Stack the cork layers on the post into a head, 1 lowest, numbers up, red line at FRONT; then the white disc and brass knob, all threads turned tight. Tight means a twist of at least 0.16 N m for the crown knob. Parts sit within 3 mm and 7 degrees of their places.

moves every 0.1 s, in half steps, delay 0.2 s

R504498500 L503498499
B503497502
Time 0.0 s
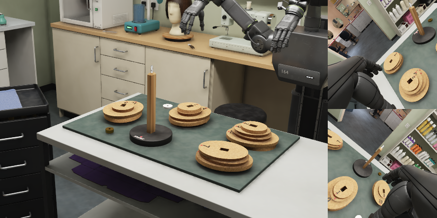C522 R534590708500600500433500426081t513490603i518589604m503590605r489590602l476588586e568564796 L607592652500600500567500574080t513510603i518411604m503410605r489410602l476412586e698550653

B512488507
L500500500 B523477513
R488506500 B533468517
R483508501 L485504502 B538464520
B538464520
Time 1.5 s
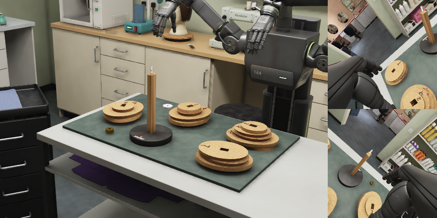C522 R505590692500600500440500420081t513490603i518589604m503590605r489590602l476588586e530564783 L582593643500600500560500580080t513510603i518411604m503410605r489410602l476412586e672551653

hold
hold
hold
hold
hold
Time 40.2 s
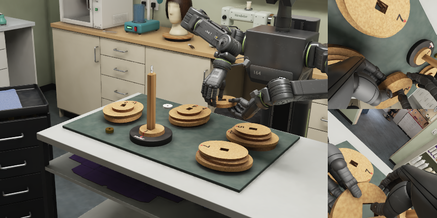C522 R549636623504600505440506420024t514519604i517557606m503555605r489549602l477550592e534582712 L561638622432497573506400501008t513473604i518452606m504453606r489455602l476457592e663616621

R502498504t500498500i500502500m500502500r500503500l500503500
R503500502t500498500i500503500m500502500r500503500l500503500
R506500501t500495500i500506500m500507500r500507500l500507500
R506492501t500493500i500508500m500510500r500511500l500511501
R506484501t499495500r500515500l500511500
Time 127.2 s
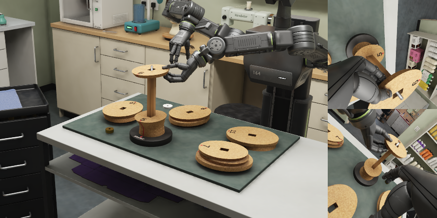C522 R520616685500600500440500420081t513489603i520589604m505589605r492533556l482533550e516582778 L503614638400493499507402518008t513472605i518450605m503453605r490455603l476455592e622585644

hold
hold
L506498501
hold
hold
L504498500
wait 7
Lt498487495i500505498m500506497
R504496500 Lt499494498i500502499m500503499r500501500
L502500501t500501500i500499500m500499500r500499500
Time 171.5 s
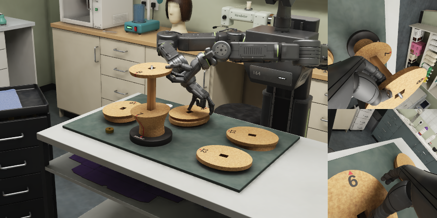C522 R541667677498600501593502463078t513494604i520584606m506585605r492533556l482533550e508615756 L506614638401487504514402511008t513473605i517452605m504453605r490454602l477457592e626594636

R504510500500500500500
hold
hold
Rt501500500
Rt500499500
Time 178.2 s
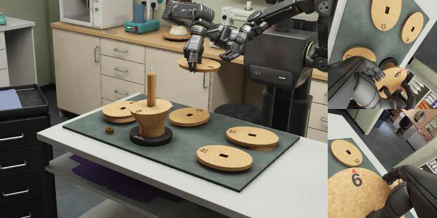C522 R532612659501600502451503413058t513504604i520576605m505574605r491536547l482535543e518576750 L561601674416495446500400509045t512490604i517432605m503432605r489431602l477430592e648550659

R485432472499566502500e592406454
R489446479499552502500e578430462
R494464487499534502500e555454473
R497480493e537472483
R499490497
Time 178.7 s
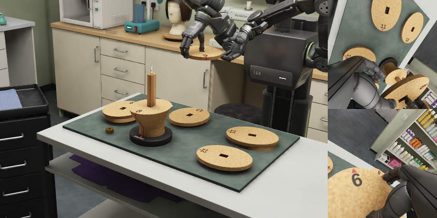C522 R529599653502600501418502443058t513504604i520576605m505574605r491536547l482535543e535558742 L561601674416495446500400509045t512490604i517432605m503432605r489431602l477430592e648550659

hold
hold
hold
L494498499t500497500i500503500m500503500r500503500l500502500
L484498495497500501500t500494500i500505500m500505500r500505500l500504500
L470496488i500505500m500505500l500504500
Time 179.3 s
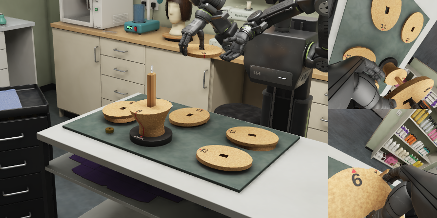C522 R528598653502600501417502445058t513504604i520576605m505574605r491536547l482535543e537556742 L561601674416495446500400509045t512490604i517432605m503432605r489431602l477430592e647550659

L458496483497500501500t500495500i500505500m500505500r500505500l500504500
L458494481497500501500t500496500i500504500m500505500r500505500l500504500
L463496479t500496500i500504500m500505500r500505500l500504500
L476496485t500496500i500504500m500505500r500505500l500504500
L488498493t500496500i500504500m500505500r500505500l500504500
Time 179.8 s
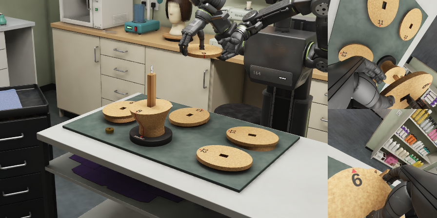C522 R528599653502600501417502445058t513504604i520576605m505574605r491536547l482535543e537556742 L553600670416494446500401511030t513482604i517439605m503440605r489440602l477437592e643552659

L497498498t500496500i500504500m500505500r500505500l500504500
Lt500496500i500504500m500505500r500505500l500505500
Lt500496500i500504500m500505500r500505500l500505500
Lt500496500i500504500m500505500r500505500l500505500
Lt500496500i500504500m500505500r500505500l500505500
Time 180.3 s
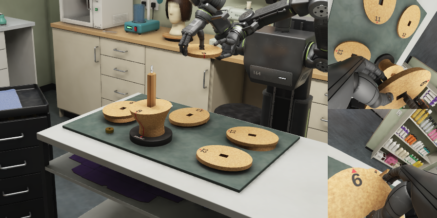C522 R528598653502600501417502445058t513504604i520576605m505574605r491536547l482535543e537556742 L551600669416494446500401511019t513477604i517445605m503447605r489446602l477442592e642553658

Lt500496500i500504500m500505500r500505500l500505500
Lt500495500i500504500m500505500r500505500l500505500
Lt499500500i500504500m500500499r500505500l500506500
Li500505500m500499499r501505500l500506500
Lt500493498i500502499m500503499r501501500
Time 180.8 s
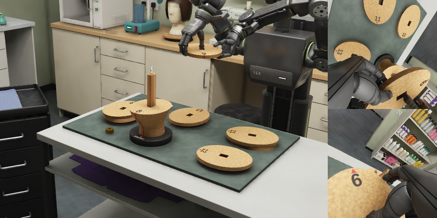C522 R528598653502600501417502445058t513504604i520576605m505574605r491536547l482535543e537556742 L551600669416494446500401511010t513474605i517450605m503452606r489454602l477451592e642553658

Lt501486496i500503498m500505499r501502499
Lt502481494i500505497m500506498r500502499
Rt501512500i500494500m499494499 Lt501483495
Rt500504500i500498500m500498500 Li500507498
R503496502t500499500i500501500m500501500 Lr501503499
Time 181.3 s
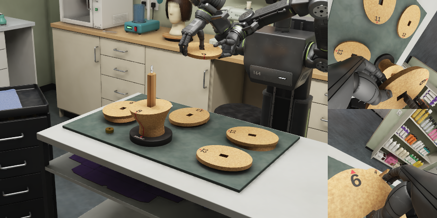C522 R528598653502600501417502445058t513504604i520576605m505574605r491536547l482535543e537556742 L551600669416494446500401511008t513472605i518450605m503453606r489455603l477455592e642553658

Rt500499500i500501500m501502500 Lt500485495
Rt500498500i500502500m500502500
R502498504t500498500i500502500m500502500
R500498504t500494500i500506500m500505500r500500501l500499501
R500490504t499491500i500507500m500508500r500498503
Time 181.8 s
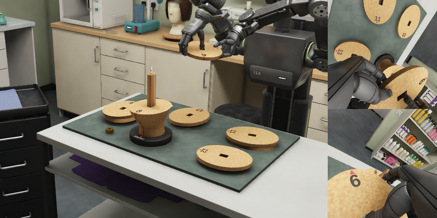C522 R528598653502600501417502445063t514502604i520578605m505576605r491536547l482535543e537556742 L551600669416494446500401511008t514472605i518450605m503453605r490455603l477455592e642553658

R499482506t499493500i500506500r500499505l500498504
R499468506i500501500r500499503l500499503
R492460509m500502500r500500502e513486506
R476454520t500501500r500500502l501500504e513482517
R453456534499498502500e501490532 L502498501
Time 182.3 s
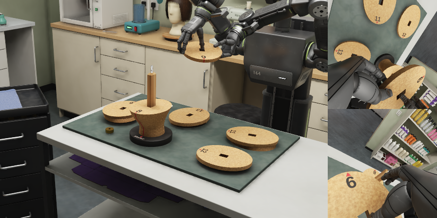C522 R528595654502600501417502445079t513493604i520585605m505584605r492534551l481533546e538555743 L551600669416494446500401511008t514472605i518450605m503453605r490456603l477455592e642553658

R425470552499496502500e478506550 L496498495500502500500
R404492567499494502500r500500502e455526564 L486498489500506500500
R391526576500492500500e438546572 L463500472499516502500
R388556576500492500500e433558576 L440500453496528502500
R391586573499492502500r500500501 L412500429496542502500e497550441
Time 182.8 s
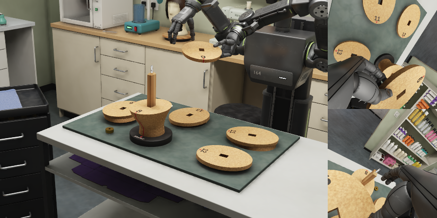C522 R513590664501600500418501442078t513494604i520584605m505585605r492534554l482533550e533557753 L549600668414494449500401511008t514472605i518450605m503453605r490456603l477455592e642554656

R397606570501492503500 L391500410495552504500e490564433
R401616568501492503500e433596569 L378500398497558505500t498486495i499508497m501506498r500502499e480574433
R403620569499492502500e433614566 L372500392496560507500e465582443
R402622571499492502500e441620564 L377498395496558507500
R401622572499492502500e454616558 L385496405496552510500
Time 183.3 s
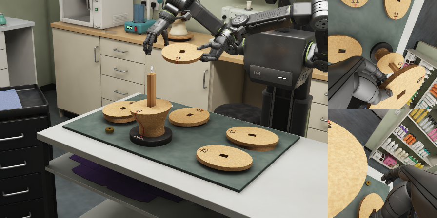C522 R493608676500600500421501438078t513494604i520584605m505585605r492534555l482533550e519573768 L529600654403493476505401511008t514472605i518450605m503453605r490456602l477455592e639566645

R402622571499492502500e464614553 L410492422496542510500
R403620569501492503500e476602546 L436494441497532508500
R408612568501494503500e485580535 L466498464499520506500
R419602562501494503500
R436580550 L499498494
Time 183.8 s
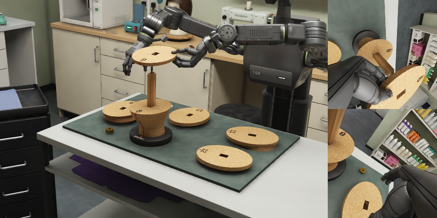C522 R470635691500600500426500433078t513494604i520584605m505585605r492534555l482533550e512595779 L508600638401490508511401511008t514473605i517451605m503453606r490456602l477455592e629584639

R453558537499496502500
R473534521e496524502
hold
hold
hold
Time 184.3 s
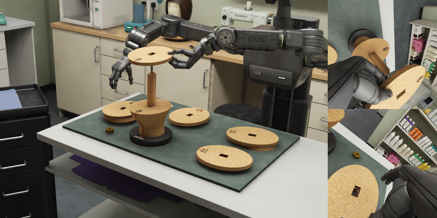C522 R460647698500600499427499431078t513494604i520584605m505585605r492534555l482533550e512601782 L508600637401488510513401511008t514473605i517451605m503453606r490456602l477455592e628585638

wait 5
R504496500
hold
hold
R504498500
hold
hold
Rm500499500 Lt497485495i500507498m500506497
Rt500499500i498502500m499488499
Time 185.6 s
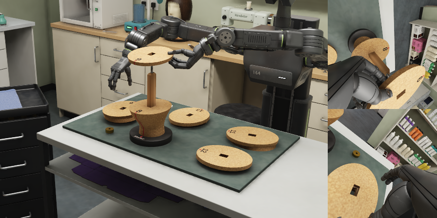C522 R460647698499600499427499431078t513494604i520584605m505585605r492534555l482533550e511602782 L508600637401488510513401511008t513473605i517451605m503453606r490456602l477455592e628585638

Rt500497500i495503500m499465487
Rt500496499i494504499m500455467
Ri495502499m500466461
Rt500498499m501485470
hold
Rm500499495
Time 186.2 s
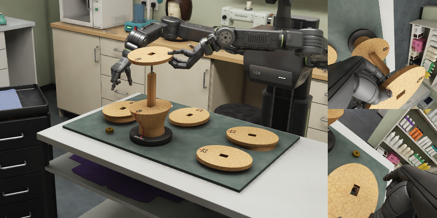C522 R460647698499600499427499431060t513490603i513589604m505537567r492534555l482533550e511602782 L508600637401488510513401511008t513473605i517451605m503453605r490456602l477455592e628585638

hold
Rm500500499
R507502500 L504502500499500502500
R514510500 L504506500496500502500
R526526500 L504518498492500502500
R542546500 L504530498487500501500
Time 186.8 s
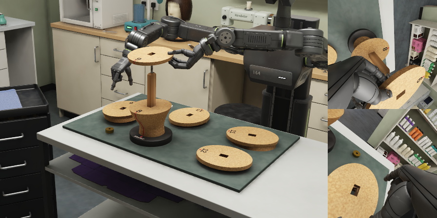C522 R461648698499600499427499431060t513490603i513589604m505537562r492534555l482533550e512602782 L508601637401488510513402511008t513473605i517451605m503453605r490456602l477455592e629585638

R555562499 L504542498487500501500
R560574498 L504552498487500501500
R553576498 L506552499
R540568499 L506546499494500501500
R526554500 L504536500
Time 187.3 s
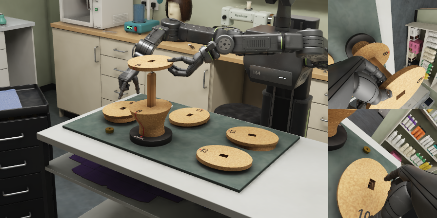C522 R470661697499600499427499431061t513490603i513589604m505537562r492534555l482533550e512606785 L508610637401488511514403520008t513473605i517451605m503454605r490456602l477455592e628586638

R516540501 L504522500
R509526501
R504514500 L503504502
hold
hold
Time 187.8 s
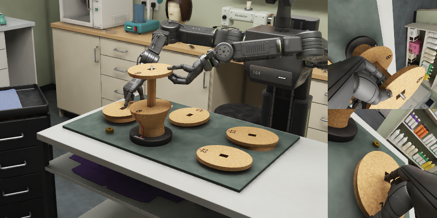C522 R473668697499600499427499431061t513490603i513589604m505537562r492534555l482533550e512608785 L508614636401488511514403520008t513473605i517451605m503454605r490456602l477455592e628588637

hold
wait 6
Le499518494
Le499536487
Le499552483
Le499556483
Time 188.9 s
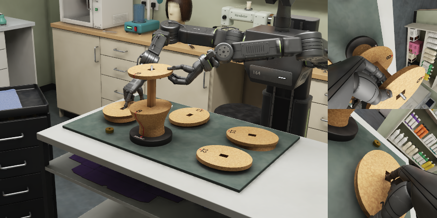C522 R473669697499600499427499431061t513490603i513589604m505537562r492534555l482533550e512608785 L508614637401488511514403520008t513473605i517451605m503454605r490456602l477455592e628589637

hold
hold
Li500506498m501506497r500501500
hold
hold
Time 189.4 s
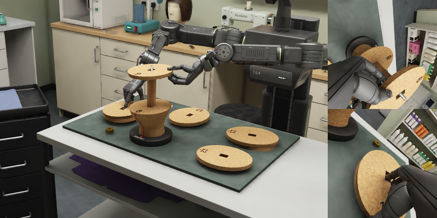C522 R473669697499600499427499431061t513490603i513589604m505537562r492534555l482533550e512608785 L508614637401488511514403520008t513473605i517451605m503454605r490456602l477455592e628596634

hold
Rt500509502i500497501 Lt498490497i500504499m500504498
Rt500510501i499496501 L504496500t499497499i500501499m500501499r500501500
Rt500509501 Lt500501500i500499500m500499500r500499500l500499500
Rt500504500i500496501 L503496502t500501500i500498500m500499500r500498500l500498500
Rt500505501i500492502 Lt500501500i500498500m500498500r500497500l500497500
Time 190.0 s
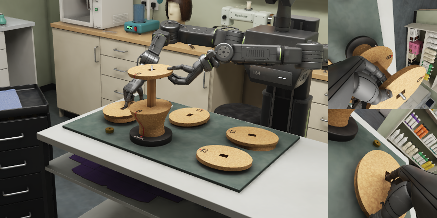C522 R473669697499600499427499431052t513497604i513586605m505537562r492534555l482533550e512608785 L508614636401488511514403520010t513474605i518450605m503453605r489456603l477455592e629596634

Rt500510502i500486503m500500497r500500498l500500498 Lt500501500i500498500m500497500r500497500l500497500
Rt500516502i500483503 Lt500505499i500494500m500491500r500492500l500495500
Rr500500498 Lt500510499i500489500m500486500r500486500l500485500
Rt501517501i501485502m500500497r500500498l501500498 Lt500514499i500485500m500484500r500482500l499483501
Rr500500498 Lt500510500i500488500m500488500r500487500
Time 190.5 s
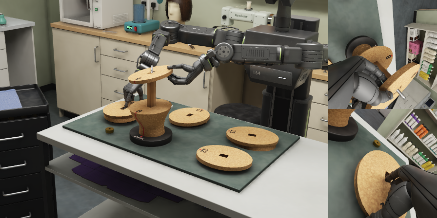C522 R473669697499600499427499431050t512498605i512584605m505537559r492534553l482533548e512608785 L508614637401488511514403520023t513479605i518443605m503444605r489447603l477448592e628596635

Rm500500497r500500498l501500498 Lr500490499l500489499
hold
Rt500516501m500500497r500500498l500500498
Lr500499500
hold
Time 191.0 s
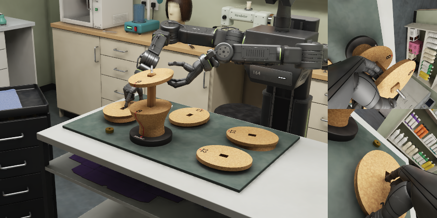C522 R473669697499600499427499431049t513498605i513584605m505537555r492534550l483533545e512608785 L508614637401488511514403520045t513489605i518431605m503432605r489431602l477430592e628596635

Ri500484502m500501498r500501498l500500498 L503502499
L502504501
L500512500
L502520501
Rr499501499l500501500 L502540501
L503558502
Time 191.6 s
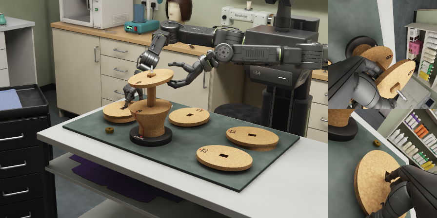C522 R473669697499600499427499431050t512498605i513583605m505538553r492535548l482533543e512608785 L507615637401488511514403520045t513490605i518431605m503432605r489431602l477430592e628597635

L506574501501500494500
L507580500500500486500
L507570500501498472500
R503494502 L508556503501498461500i500501500
R505484503500498500500 L513536501501500453500
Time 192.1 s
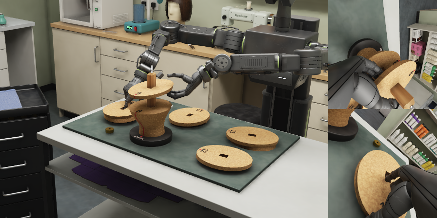C522 R473669697499600499427499431050t512498605i513583605m505538553r491535547l482534543e512608785 L507629636401494511508402520045t513489605i518431605m503432605r489431602l477430592e627602634

R510468506500494500500 L524522503503502454500
R523448512500484500500 L545508504502506463500
R540428523500470500500 L566498504501510475500
R565412536500452500500 L594486500504522490500
R583402545500436500500 L620474497505536503500
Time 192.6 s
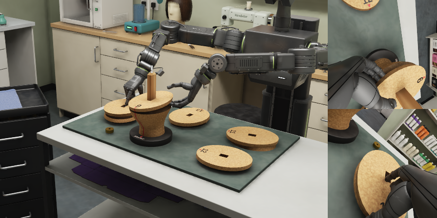C522 R475662699500600500433499426050t512498605i513583605m505538553r491535547l482534543e513608789 L513636637403521513481404519045t513489605i518432605m503432605r489431602l477430592e626600636

R598402540500424500500 L641464494509550513500
R607406522500416500500 L655456491512562519500
R611414492500414500500 L661450488515570521500
R615422463500412500500 L663450489518574521500
R617428437500412500500 L660448489521574520500
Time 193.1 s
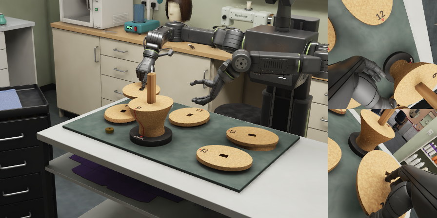C522 R491646705499600500470499405050t512498605i513583605m505538553r491535547l482534543e518610799 L536630637410516540491402518045t513489605i518432605m503432605r489431602l477430592e652605623

R618432421501412498500 L652450491522572518500
R620436410499412497500e468432400 L631456495519562514500
R620436406499412497500 L605466495517550511500e542510498
R620436406498412499500 L570476497512534507500
R620436406498414499500e486452409 L542484498507520504500e512488500
